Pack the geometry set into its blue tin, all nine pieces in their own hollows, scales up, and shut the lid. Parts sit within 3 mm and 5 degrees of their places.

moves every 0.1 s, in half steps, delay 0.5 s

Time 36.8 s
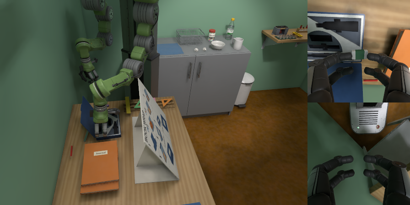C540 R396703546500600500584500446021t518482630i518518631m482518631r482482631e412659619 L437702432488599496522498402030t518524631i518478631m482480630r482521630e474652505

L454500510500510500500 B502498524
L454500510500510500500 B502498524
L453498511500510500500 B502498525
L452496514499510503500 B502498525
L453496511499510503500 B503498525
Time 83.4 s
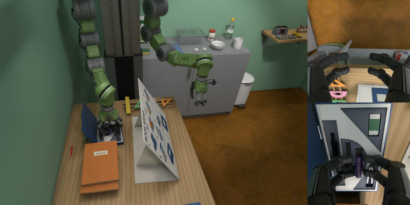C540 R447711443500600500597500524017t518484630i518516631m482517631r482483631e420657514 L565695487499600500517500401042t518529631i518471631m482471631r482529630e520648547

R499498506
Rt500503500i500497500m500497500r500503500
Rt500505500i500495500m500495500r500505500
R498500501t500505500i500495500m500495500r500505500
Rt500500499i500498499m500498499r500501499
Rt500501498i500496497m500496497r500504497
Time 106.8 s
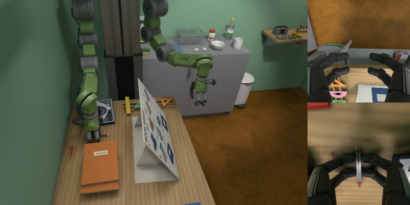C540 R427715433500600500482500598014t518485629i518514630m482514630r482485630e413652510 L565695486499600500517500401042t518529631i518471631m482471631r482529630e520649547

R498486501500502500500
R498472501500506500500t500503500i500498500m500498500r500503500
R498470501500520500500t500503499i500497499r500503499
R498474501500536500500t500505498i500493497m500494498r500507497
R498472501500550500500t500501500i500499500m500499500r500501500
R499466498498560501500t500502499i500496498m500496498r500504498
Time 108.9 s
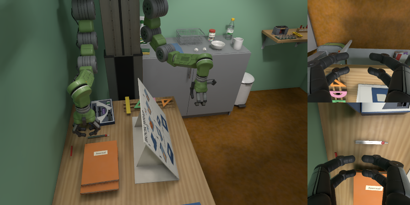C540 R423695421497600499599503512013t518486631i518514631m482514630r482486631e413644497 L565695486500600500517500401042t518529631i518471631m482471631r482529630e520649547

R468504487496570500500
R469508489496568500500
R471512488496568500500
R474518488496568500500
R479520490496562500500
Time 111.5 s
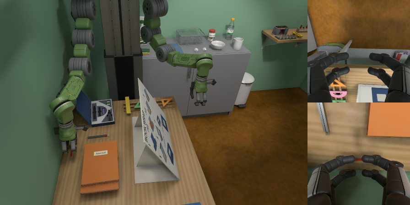C540 R405707410493600498523500403013t518486631i518514631m482514630r482486631e407643488 L565695486500600500517500401042t518529631i518471631m482471631r482529630e520649547

R498514504
R502506506
R505502508501500497500
R508498512501500494500
R510498515502502492500
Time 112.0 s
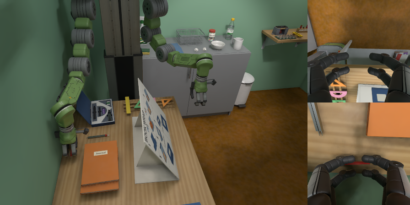C540 R405713409493600499523500403013t518486631i518514631m482514630r482486631e407641487 L565695486500600500517500401042t518529631i518471631m482471631r482529630e520649547

R514500517502502492500
R515500519502502492500
R515498519502502492500
R512496518502502492500
R511498517502502492500
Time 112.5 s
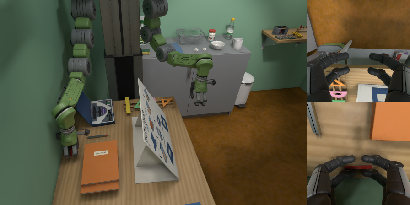C540 R406715411496600499523500403013t518486631i518514631m482514630r482486631e407643488 L565695486500600500517500401042t518529631i518471631m482471631r482529630e520649547

R510498515502502492500
R508498512
R505498508501500497500
hold
hold
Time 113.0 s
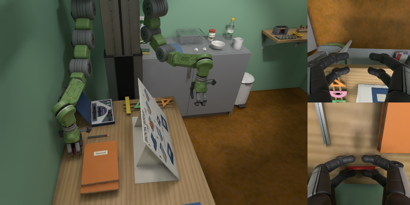C540 R410715415503600501521500402013t518486631i518514631m482514630r482486631e406647492 L565695486500600500517500401042t518529631i518471631m482471631r482529630e520649547

hold
R497486507
R495474510
R493466519498494501500
R495464525498484501500t500498500i500502500m500502500r500498500
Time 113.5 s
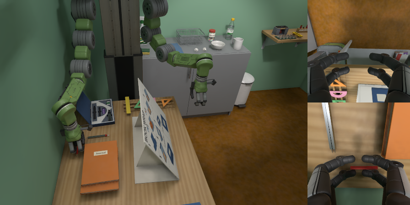C540 R412715417507600501521500402013t518486631i518514631m482514630r482486631e406648493 L565695486500600500517500401042t518529631i518471631m482471631r482529630e520649547

R495468525498466501500
R497474521498448501500
R498484516498434504500
R499490510496426505500
R498494504498424504500
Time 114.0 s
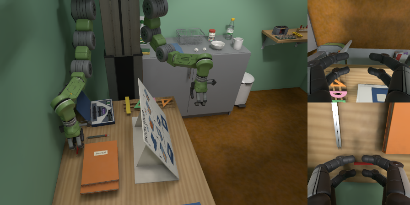C540 R411709420506600501526499403014t518485631i518515631m482515630r482485631e406650497 L565695486500600500517500401042t518529631i518471631m482471631r482529630e520649547

R497496499498424504500
R500498496498424504500
R500500493499424506500
R501502490499426506500
R500504488499428506500
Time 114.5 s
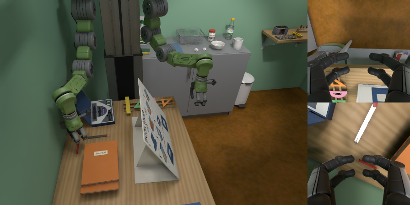C540 R410705423503600500575498434017t518484631i518516631m482516630r482484631e406651499 L565695486500600500517500401042t518529631i518471631m482471631r482529630e520649547

R500506486500436504500
R500506486500446504500
R500506488499460503500
R498504494499476503500
R498500497498488501500
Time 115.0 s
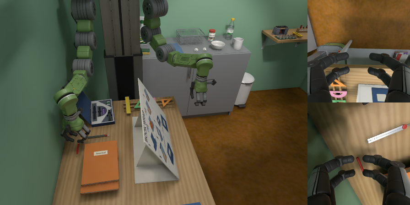C540 R410706420498600500600502497017t518484631i518516631m482516630r482484631e407649497 L565695486500600500517500401042t518529631i518471631m482471631r482529630e520649547

hold
hold
hold
R497510499
R496522498500502500500
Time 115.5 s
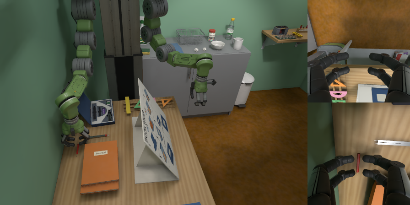C540 R410707417496600499596504529017t518484631i518516631m482516630r482484631e408647495 L565695486500600500517500401042t518529631i518471631m482471631r482529630e520649547

R498530497
R498530497
R499526498
R498516501
R499506503
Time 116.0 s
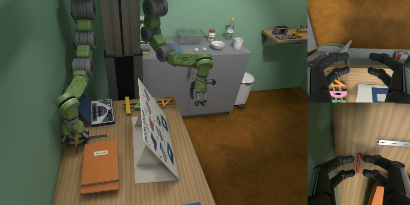C540 R410710417496600499596504529017t518484631i518516631m482516630r482484631e408647494 L565695487500600500517500401042t518529631i518471631m482471631r482529630e520649547

R499502503
hold
Rt500504500i500497500m500498500r500503500
Rt500506500i500495500m500495500r500505500
Ri500495500r500505500
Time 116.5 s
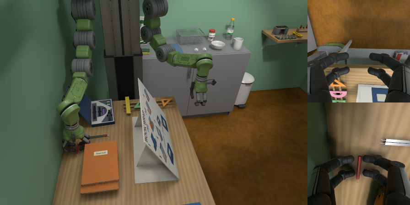C540 R410715416496600499596504528016t518484631i518516631m482516630r482484631e408647493 L565695486500600500517500401042t518529631i518471631m482471631r482529630e520649547

Rt500504500i500495500m500495500r500505500
Rt500503500i500495500m500495500r500505500
Rt500503500i500495500m500495500r500505500
Rt500499500i500499500m500499500r500501500
Rt500501498i500497497m500497497r500504497
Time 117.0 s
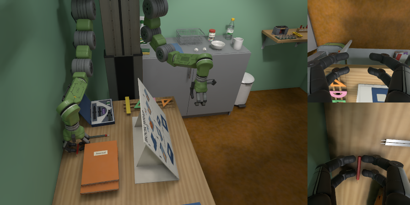C540 R410716415496600499596504528007t518489631i518512631m482513630r482488631e408647493 L565695486500600500517500401042t518529631i518471631m482471631r482529630e520649547

Rt500502497i500495496m500495496r500506496
hold
Rt500502499i500496498m500496498r500505497
hold
hold
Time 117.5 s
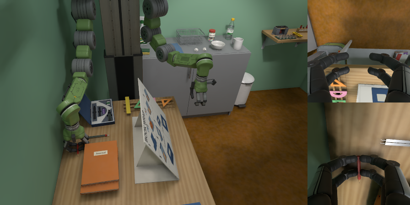C540 R410715416496600499596504528003t518490631i518509631m482509631r482491631e408647493 L565695487500600500517500401042t518529631i518471631m482471631r482529630e520649547

R499490506
R499478510
R501458516
R501442523
R506428534500496500500
R511424543500486500500
R518440543503464501500
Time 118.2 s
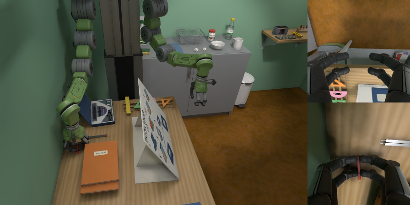C540 R410714416496600499596504528002t518491630i518509630m482509630r482491630e408647494 L565695486500600500517500401042t518529631i518471631m482471631r482529630e520649547

R523460540504444500500
R527472538506434501500
R527480538506432501500
R529484541504430500500
R530486543503430498500
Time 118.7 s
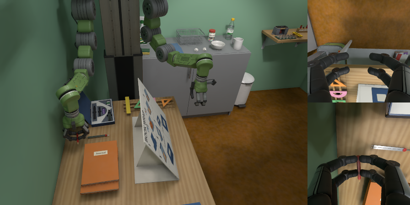C540 R411698424496600498594504535002t518491630i518509630m482509630r482491630e409649502 L565695487499600500517500401042t518529631i518471631m482471631r482529630e520649547

R528488544503432501500
R526492545503432501500
R522494545504432500500
R520496546504430500500
R519500547502430499500
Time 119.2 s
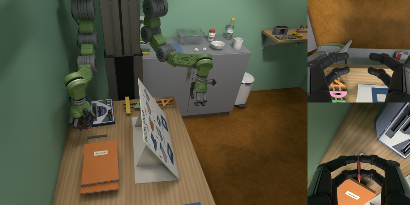C540 R419692434497600499556503582002t518491630i518509630m482509630r482491630e411649510 L565695486499600500517500401042t518529631i518471631m482471631r482529630e520649547

R518504550502432499500
R514506551502432499500
R511508550503432501500
R506512551503432501500
R504516550502432499500e492492546 Le502502499
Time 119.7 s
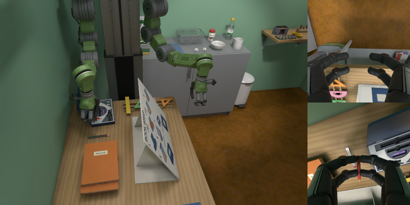C540 R426691445497600499497501600002t518491630i518509630m482509630r482491630e412648520 L565695486499600500517500401042t518529631i518471631m482471631r482529630e520649547

R500520548503432498500
R496524545503432498500
R490528544502432499500
R488528541500432500500
R487532539500432500500
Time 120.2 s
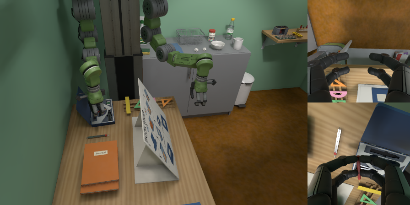C540 R429693458498600499439500579002t518491630i518509630m482509630r482491630e410648533 L565695487499600500517500401042t518529631i518471631m482471631r482529630e520649547

R486532538502434499500
R486530530502442499500
R489524524500452500500
R494516513500472500500
hold
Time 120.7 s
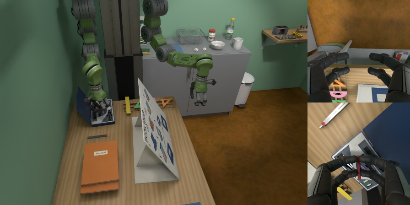C540 R428700470499600499404499527002t518491630i518509630m482509630r482491630e407649545 L565695487499600500517500401042t518529631i518471631m482471631r482529630e520649547

hold
R499498503
R499500503500498500500
R498506504500490500500
R497512507500484500500
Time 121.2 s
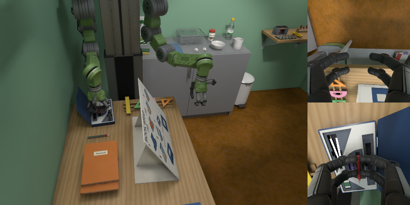C540 R425706475500600500401500487002t518491630i518509630m482509630r482491630e406649550 L565695487499600500517500401042t518529631i518471631m482471631r482529630e520649547

R497514507500488500500
R498512504
R498508501
hold
hold
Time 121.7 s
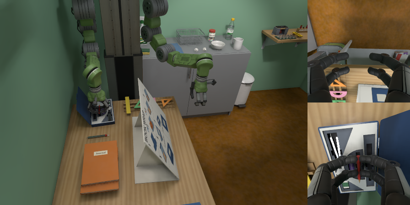C540 R425708476500600500402500481002t518491630i518509630m482509630r482491630e406650550 L565695487499600500517500401042t518529631i518471631m482471631r482529630e520649547

hold
R500500500m500495497
R500504500
R500504500
R500504500
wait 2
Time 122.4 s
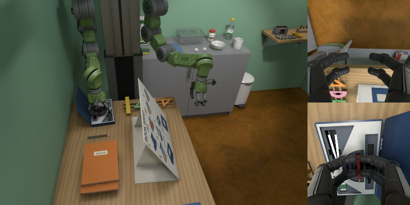C540 R425710476500600500402500479002t518491630i518509630m482509630r482491630e406650551 L565695486499600500517500401042t518529631i518471631m482471631r482529630e520649547

hold
hold
hold
hold
R497498502
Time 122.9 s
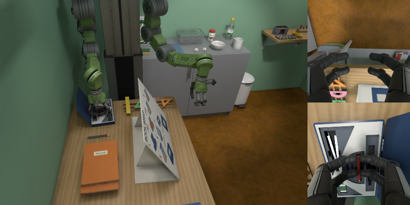C540 R425711476500600500402500479002t518491630i518509630m482509630r482491630e406651550 L565695487499600500517500401042t518529631i518471631m482471631r482529630e520649547

R497498502500498500500
hold
R498500501
hold
hold
hold
R501500502499502498500
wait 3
Rt500501500i500498499m500497498r500503499
Rt500501500i500499500m500499500r500501500
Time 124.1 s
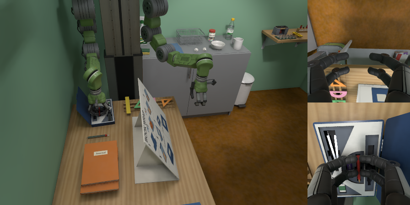C540 R425711476500600500402500478002t518491630i518509630m482509630r482491630e406651550 L565695486499600500517500401042t518529631i518471631m482471631r482529630e520649547

Rt500499500i500501500m500501500r500499500
Rt500498500i500502500m500502500r500498500
Rt500497500i500503500m500503500r500497500
Rt500496500i500505500m500504500r500495500
hold
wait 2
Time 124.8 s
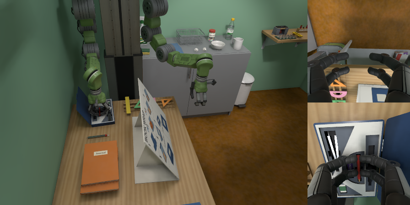C540 R425711476500600500402500479004t518490630i518509630m482510630r482490631e406651551 L565695487499600500517500401042t518529631i518471631m482471631r482529630e520649547

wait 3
R505488504
R513478506500502500500t500497500i500503500m500503500r500498500
R535478511500508500500t500492501i500508500m500509500r500492500
R560482519500516500500t500487500i500513500m500514500r500487500
R583484525500520500500t500487501i500513500m500513500r500487500
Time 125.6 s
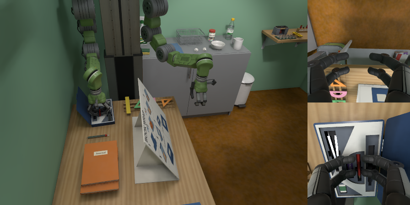C540 R425711476500600500402500479013t518486630i518514630m482514630r482485631e406651551 L565695487499600500517500401042t518529631i518471631m482471631r482529630e520649547

R598486530500524500500
R605488530502526499500t500496501
R605488530501528497500
R594488528501524497500t500500499
R578490526501520497500
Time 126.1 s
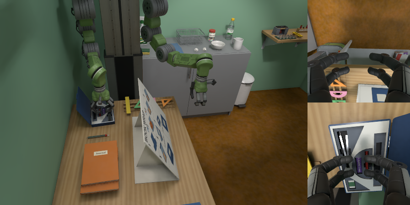C540 R435706478500600500401500486032t518476631i518523630m482524630r482477631e407650550 L565695487500600500517500401042t518529631i518471631m482471631r482529630e520649547

R557492518501514497500
R539494513499510498500
R519496507500506500500
R505498504
hold
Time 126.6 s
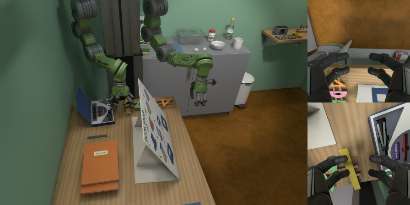C540 R461703486499600500400499509044t518470631i518530630m482530630r482470631e413651544 L565695486500600500517500401042t518529631i518471631m482471631r482529630e520649547

hold
hold
hold
B499503497
B497513488
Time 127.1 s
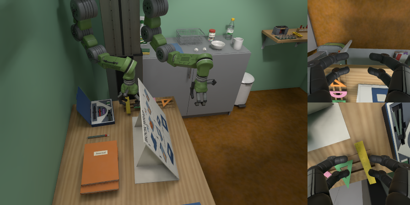C540 R469703488499600500401499516044t518470630i518530630m482530630r482470631e416651542 L565695487499600500517500401042t518529631i518471631m482471631r482529630e520649547

B495528476
B493540465
B491548458
B490550456
R503500501500500500500 B491547458
B493539465
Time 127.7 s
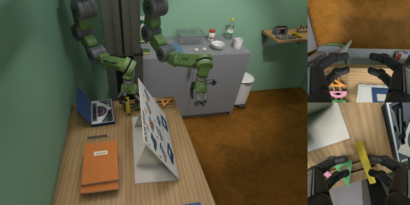C540 R469703488500600500402500518044t518470630i518530630m482530630r482470631e419651546 L565694485500600500514500401042t518529631i518471631m482471631r482529630e524649547

B495526476
B498511489
hold
R492498503
hold
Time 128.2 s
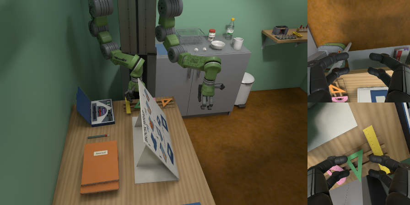C540 R481702495499600500405499532044t518470630i518530630m482530630r482470631e438651558 L575695477499600499500499400042t518529631i518471631m482471631r482529630e541649544

hold
hold
hold
hold
hold
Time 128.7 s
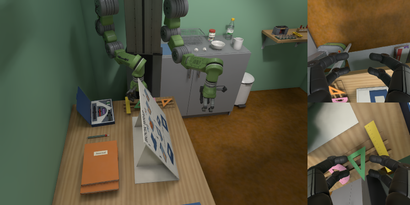C540 R480703495500600500406500535044t518470630i518530630m482530630r482470631e440651560 L574694474500600500496500400042t518529631i518471631m482471631r482529630e543649543

hold
R497512502
R499524503
R500532504
R499534503
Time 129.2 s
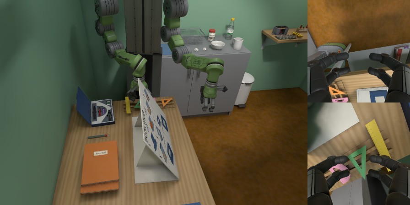C540 R482703495500600500406500535044t518470630i518530630m482530630r482470631e440651560 L575695475499600500497500400042t518529631i518471631m482471631r482529630e543649543

R499528503
R499520503
R498510501
hold
hold
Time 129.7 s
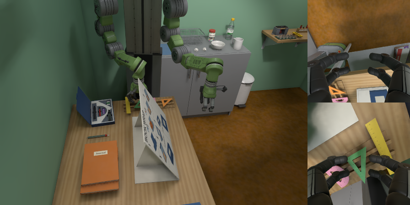C540 R481708495500600500406500535044t518470630i518530630m482530630r482470631e440654560 L575695475499600500496500400042t518529631i518471631m482471631r482529630e543649543

Rt500504500i500497500m500497500r500503500
Rt500506500i500495500m500495500r500505500
hold
Rt500503500i500495500m500495500r500505500
Rt500502500i500501500m500500501r500500501
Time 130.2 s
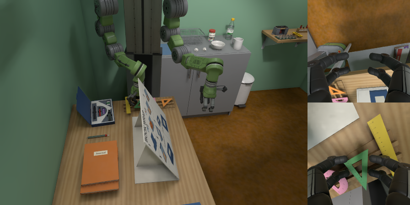C540 R481712495500600500406500535044t518470630i518530630m482530630r482470630e440655560 L575695475499600500496500400042t518529631i518471631m482471631r482529630e543649543

Rt500498500i500499500m500499500r500501500
Rt500500499i500496499m500496499r500505498
Rt500501499i500494498m500494498r500506498
Rt500502499
Rt500502499i500494498m500494498r500507497
Rt500503498i500493497m500493497r500508496
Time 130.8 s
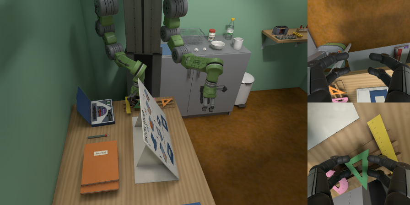C540 R481711495500600500406500535036t519475631i518526631m482526631r482474631e440655560 L575695475499600500496500400042t518529631i518471631m482471631r482529630e543649543

Ri500492497m500492497r500509496
Rt500504498r500510496
Ri500491497
R497492502
R493482500
R475474490
R455472482
R433472467500498500500
R419474452500496500500
R411480439500496500500
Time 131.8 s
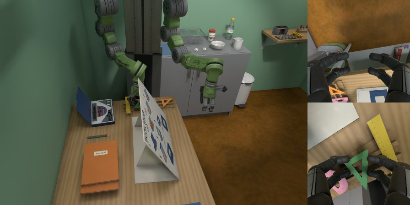C540 R481711495500600500406500535035t519475630i518525630m482525630r482473631e440654560 L575695475499600500496500400042t518529631i518471631m482471631r482529630e543649543

R410488430498496501500
R410496427499494503500
R412502430499494503500
R422508438498496501500
R436512449498496501500
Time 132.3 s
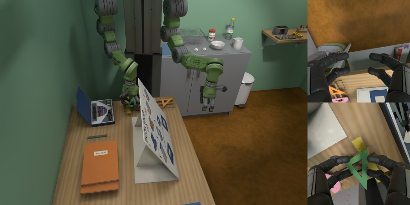C540 R466704487501600500406500533035t519475630i518525630m482525630r482473631e437651557 L575695475499600500496500400042t518529631i518471631m482471631r482529630e543649543

R456516464
R473520480498498501500
R487520491
R494516499
R501508502
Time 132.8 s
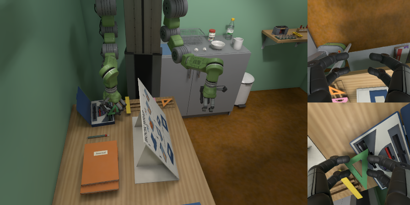C540 R444705469500600501404500529035t519475630i518525630m482525630r482473631e435648544 L575695475499600500496500400042t518529631i518471631m482471631r482529630e543649543

hold
hold
hold
R499502503500502500500
R501504502
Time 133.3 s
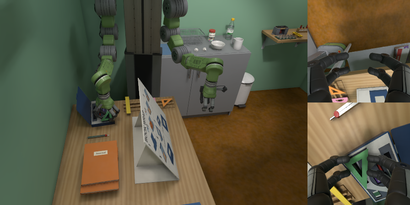C540 R438709464500600500404500528035t519475630i518525630m482525630r482473631e434649541 L575695475499600500496500400042t518529631i518471631m482471631r482529630e543649543

R501506502
hold
R499502503
hold
hold
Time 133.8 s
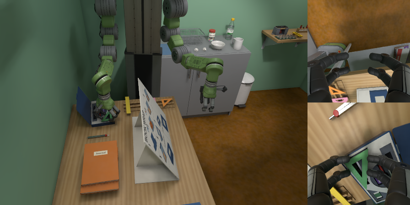C540 R439710464500600500404500529035t519475630i518525630m482525630r482473631e434650541 L575695475499600500496500400042t518529631i518471631m482471631r482529630e543649543

hold
R499500503500502500500
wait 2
Rt500502499i500494497m500493497r500508497
Rt500501500i500498499m500498499r500503499
Rt500499500i500501500m500501500r500499500
